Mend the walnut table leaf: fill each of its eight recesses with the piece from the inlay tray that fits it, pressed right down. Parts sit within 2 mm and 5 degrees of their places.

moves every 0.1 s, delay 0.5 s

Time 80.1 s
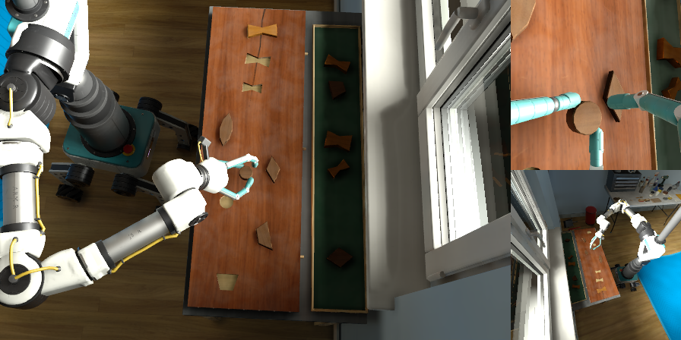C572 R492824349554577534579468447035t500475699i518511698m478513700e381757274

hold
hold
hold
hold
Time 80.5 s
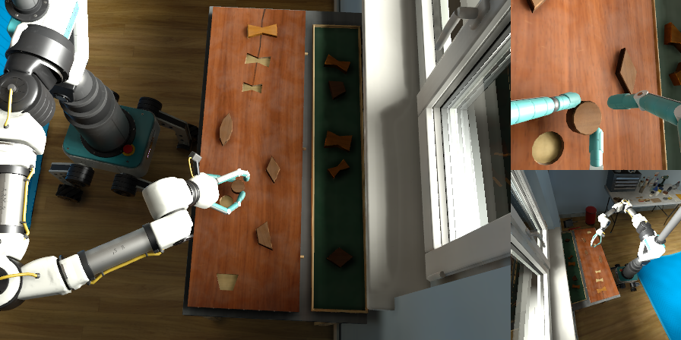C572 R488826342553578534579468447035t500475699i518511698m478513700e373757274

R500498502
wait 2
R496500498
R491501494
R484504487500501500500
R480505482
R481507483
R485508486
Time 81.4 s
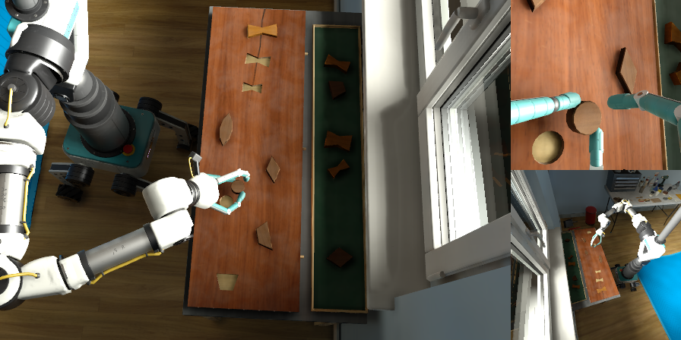C572 R488826342553578533579469447035t500475699i518511698m478513700e373757274

R491509493
R495508497
R498506500
R499505501t500503500m504495499
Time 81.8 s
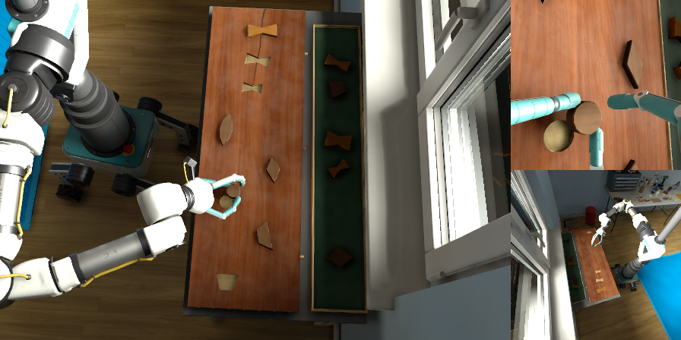C572 R484827339554578533579468447035t500475699i518511698m478513700e367758274

Rt500501500m501498500
R500502502t500499500m499500500
R499501502i501501500m499500500
Rt500498500i502501500m499500500
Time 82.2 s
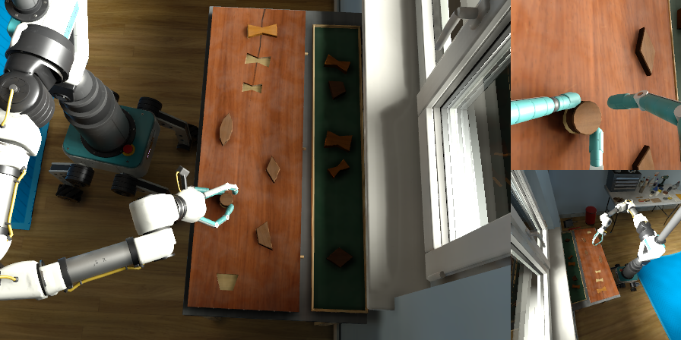C572 R480830335554578533579469447035t500475699i518511698m478513700e362758274

Rt500497500i503502500m498501500
Rt500494500i507504501m495502500
Rt500493500i507504501m495501499
Rt500493500m495501499
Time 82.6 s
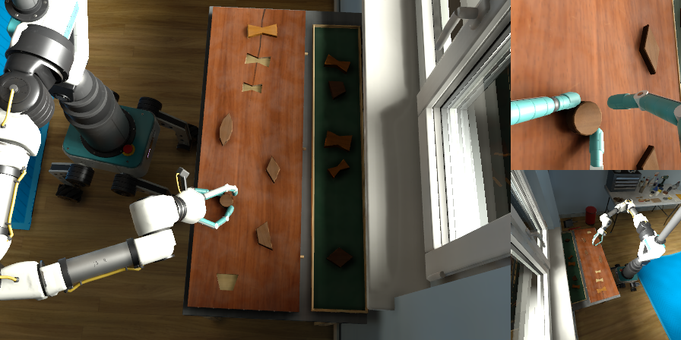C572 R480832334554578533579469447036t500475700i518511698m477514700e362758274

Rm497500499
R500495501t500492500i503501500m495501500
R500489501i503501500
R501484500t500494501
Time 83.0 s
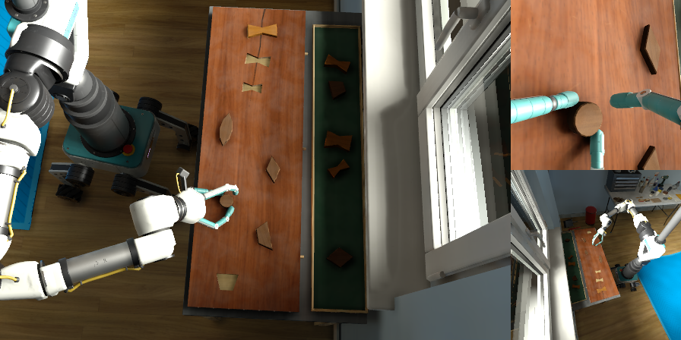C572 R480832335554578533579469447042t500472699i521513699m475516700e362758274

R502481498t500502501m501500500
R505485494t500504500m502500500
R509490488t500504500
R511498486
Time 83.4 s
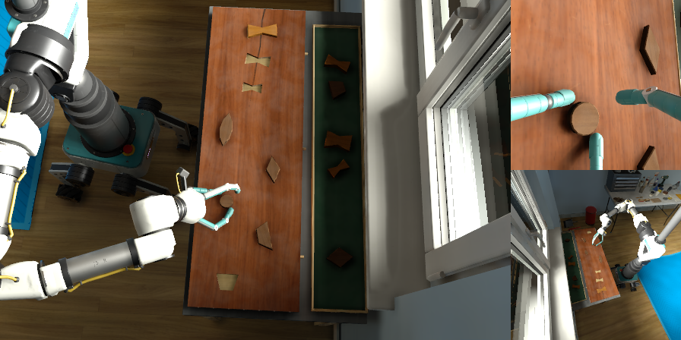C572 R480832335554578533578469447050t500468699i526516699m472517699e362758274

R511504487t500501500
R507510492
R504514496
R501512499
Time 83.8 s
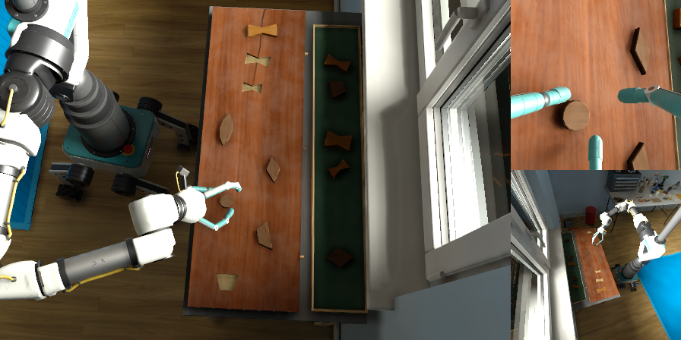C572 R481827334554578533579469447057t500464700i529516699m469517699e361757275

R499507501
hold
hold
R500505500
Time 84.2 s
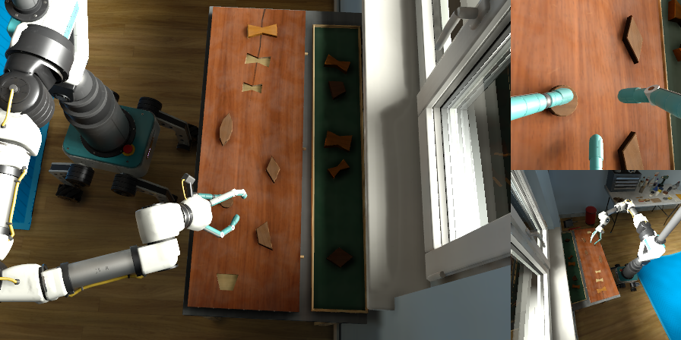C572 R485828329553578533579469447055t500466700i529516699m470517699e363758274

Rt500496502
R500504500t500501501i497498500m503498500
R500499500t500507501i492496500m508495500
R502493500t500509501i490494500m510494500
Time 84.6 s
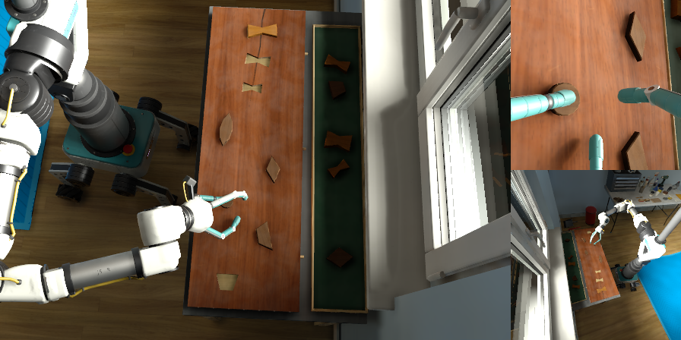C572 R485829329553578534579469446053t500469698i529516699m470517699e364758274

R506484502t500500501i498499500m502499500
R513477507t500504499i494497499m506497499
R526479513500500499500t500505499i494497499m506497499
R542486519501500498500t500503500i498499500m502499500e543498499
R557492524t500501500i499499500m501499500e561499502
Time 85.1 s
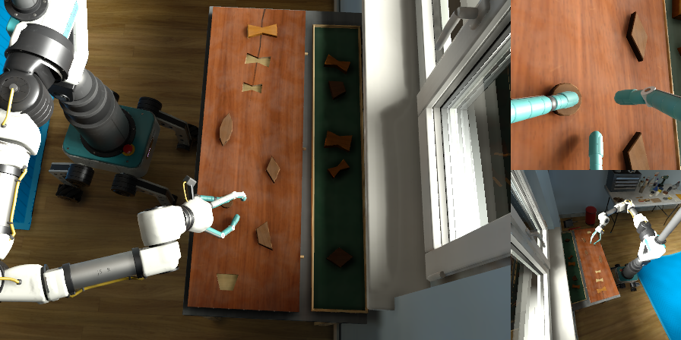C572 R485830329553578534579470446041t500474699i523514699m475514699e364758274

R566496528501499498500t500499501i502501501m499500501e570498506
R572498530501499498500m500500501
R574499531501500497500
R574500532501500497500
